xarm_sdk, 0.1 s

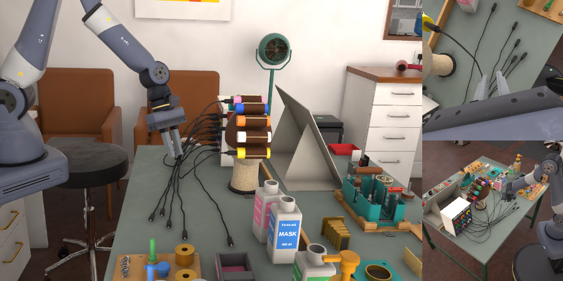R 339 -345 152, -3 -38 -92, -100 8 0, 19. Base. Camera -439 -1042 545, 76 56 -32, 60 -80 4
arm.set_servo_cartesian([338.9, -345.0, 151.8, 180.0, -22.7, -94.6])
arm.set_gripper_position(148)
base.move(0.0, 0.0, 0.0)

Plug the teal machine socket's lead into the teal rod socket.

arm.set_servo_cartesian([299.9, -372.0, 126.4, 179.9, -23.2, -103.1])
base.move(0.0, -0.1, 0.0)
